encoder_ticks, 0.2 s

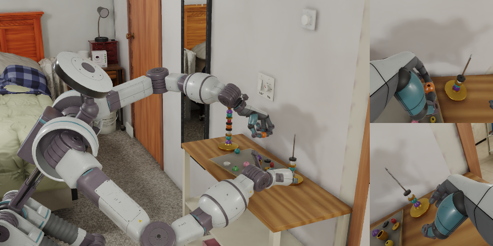R joints 87 38 -41 89 68 -43 61, 941 -106 900, 14 85 -50, 99 -16 -1, 59, tips 22 19 153, 30 98 155, 6 98 154. L joints 138 40 -97 92 66 -61 100, 934 109 994, 20 -47 -86, -88 -48 6, 12, tips 24 -35 133, 26 -79 135, 9 -55 80. Torso joints 289. Base. Camera 370 -1829 1787, 10 93 -34, 99 -10 0
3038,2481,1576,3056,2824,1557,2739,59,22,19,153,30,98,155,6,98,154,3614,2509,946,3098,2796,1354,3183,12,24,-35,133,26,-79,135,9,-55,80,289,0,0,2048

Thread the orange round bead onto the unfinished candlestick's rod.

3035,2481,1576,3055,2825,1560,2736,59,22,19,153,30,97,155,6,98,155,3632,2418,950,3016,2777,1274,3272,0,24,-39,131,27,-74,133,9,-56,79,292,0,0,2048
